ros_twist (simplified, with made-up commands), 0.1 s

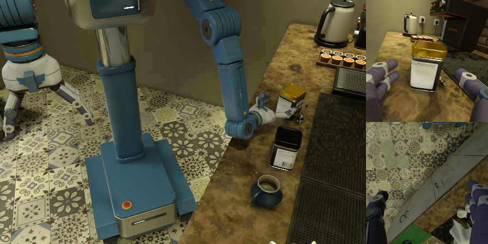R 659 -225 1164, 0 0 -100, 0 100 0, 126, tips 0 -75 146, 12 74 147, -12 74 147. L 450 500 888, -38 92 -10, 92 39 9, 95, tips 0 56 146, 12 -56 147, -12 -55 146. Camera 1187 -137 1547, -73 26 -63, 34 94 0

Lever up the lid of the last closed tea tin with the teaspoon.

right_twist: {linear: {x: 0.000, y: 0.000, z: 0.000}, angular: {x: 0.00, y: 0.00, z: 0.00}}
right_gripper: {position: 0.126}
right_thumb: {thumb_x: 0.000, thumb_y: 0.000, thumb_z: 0.000}
right_index: {index_x: 0.000, index_y: 0.000, index_z: 0.000}
right_middle: {middle_x: 0.000, middle_y: 0.000, middle_z: 0.000}
left_twist: {linear: {x: -0.003, y: 0.014, z: -0.022}, angular: {x: -0.28, y: 0.03, z: 0.02}}
left_gripper: {position: 0.095}
left_thumb: {thumb_x: 0.000, thumb_y: 0.000, thumb_z: 0.000}
left_index: {index_x: 0.000, index_y: 0.000, index_z: 0.000}
left_middle: {middle_x: 0.000, middle_y: 0.000, middle_z: 0.000}
